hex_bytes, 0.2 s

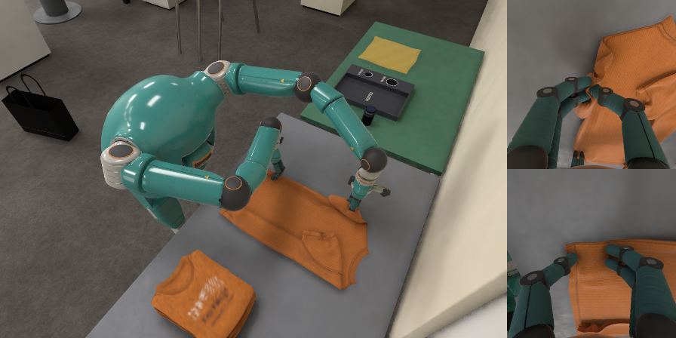R 55 982 774, 0 100 1, 84 0 -54, 40, tips 0 -29 145, 12 28 146, -12 28 146. L 334 938 597, -1 100 1, -45 0 -89, 0, tips 0 5 142, 12 -8 145, -12 -8 145. Base. Camera 1000, 0 78 63, 100 0 0

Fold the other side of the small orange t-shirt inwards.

7FC812800800800800FC78008EA7988007397BD8007457BC800800800800800800FFF800800800800800800800800800800800800
